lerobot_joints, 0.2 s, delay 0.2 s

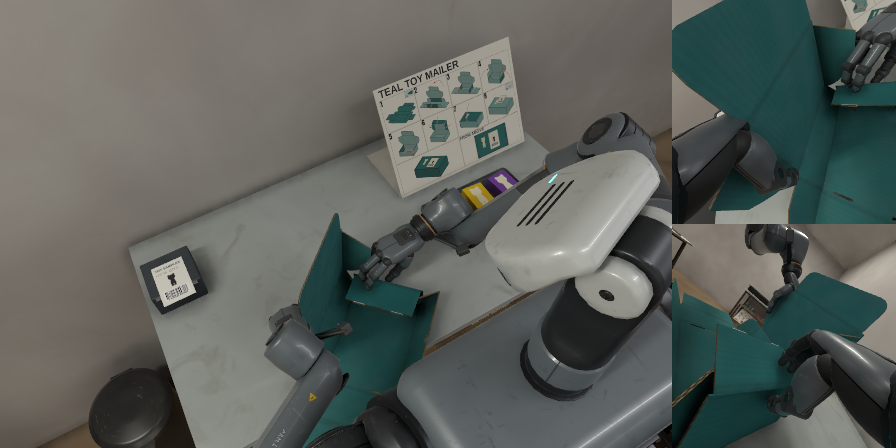R joints 64 56 -114 90 22 39 31, 478 -65 91, 3 48 -88, -1 88 48, 47, tips 17 15 124, 27 80 125, 6 78 125, -13 40 67. L joints -1 57 -45 136 9 -67 67, 411 148 137, -6 -12 -99, -100 4 5, 35, tips 17 -21 123, 26 -72 124, 6 -72 124, -15 -72 121. Torso joints 747. Base. Camera -31 251 1074, 56 -25 -79, -48 -87 -7
{"right_j1.pos": 64.0, "right_j2.pos": 56.4, "right_j3.pos": -114.0, "right_j4.pos": 89.8, "right_j5.pos": 22.3, "right_j6.pos": 38.6, "right_j7.pos": 30.7, "right_grip.pos": 49, "right_thumb_x.pos": 16.9, "right_thumb_y.pos": 15.2, "right_thumb_z.pos": 123.6, "right_index_x.pos": 26.5, "right_index_y.pos": 79.7, "right_index_z.pos": 125.2, "right_middle_x.pos": 5.6, "right_middle_y.pos": 78.2, "right_middle_z.pos": 124.9, "right_ring_x.pos": -13.1, "right_ring_y.pos": 39.9, "right_ring_z.pos": 67.3, "left_j1.pos": -0.8, "left_j2.pos": 56.9, "left_j3.pos": -44.7, "left_j4.pos": 136.5, "left_j5.pos": 8.5, "left_j6.pos": -66.7, "left_j7.pos": 66.7, "left_grip.pos": 37, "left_thumb_x.pos": 16.6, "left_thumb_y.pos": -20.6, "left_thumb_z.pos": 122.9, "left_index_x.pos": 25.8, "left_index_y.pos": -72.2, "left_index_z.pos": 124.2, "left_middle_x.pos": 5.6, "left_middle_y.pos": -72.3, "left_middle_z.pos": 124.3, "left_ring_x.pos": -14.8, "left_ring_y.pos": -72.2, "left_ring_z.pos": 121.0, "t1.pos": 747.1, "forward.pos": 0.0, "left.pos": 0.0, "turn_left.pos": 0.0}

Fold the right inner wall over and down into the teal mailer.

{"right_j1.pos": 64.1, "right_j2.pos": 56.7, "right_j3.pos": -113.9, "right_j4.pos": 90.4, "right_j5.pos": 22.4, "right_j6.pos": 37.3, "right_j7.pos": 30.8, "right_grip.pos": 47, "right_thumb_x.pos": 17.3, "right_thumb_y.pos": 14.9, "right_thumb_z.pos": 123.7, "right_index_x.pos": 26.5, "right_index_y.pos": 74.3, "right_index_z.pos": 124.1, "right_middle_x.pos": 5.6, "right_middle_y.pos": 78.1, "right_middle_z.pos": 124.9, "right_ring_x.pos": -13.1, "right_ring_y.pos": 41.0, "right_ring_z.pos": 67.5, "left_j1.pos": 0.3, "left_j2.pos": 56.5, "left_j3.pos": -44.9, "left_j4.pos": 135.8, "left_j5.pos": 9.1, "left_j6.pos": -67.3, "left_j7.pos": 66.1, "left_grip.pos": 33, "left_thumb_x.pos": 16.6, "left_thumb_y.pos": -19.5, "left_thumb_z.pos": 123.9, "left_index_x.pos": 25.8, "left_index_y.pos": -68.2, "left_index_z.pos": 124.4, "left_middle_x.pos": 5.6, "left_middle_y.pos": -67.1, "left_middle_z.pos": 124.5, "left_ring_x.pos": -14.8, "left_ring_y.pos": -67.2, "left_ring_z.pos": 121.1, "t1.pos": 746.9, "forward.pos": 0.0, "left.pos": 0.0, "turn_left.pos": 0.0}
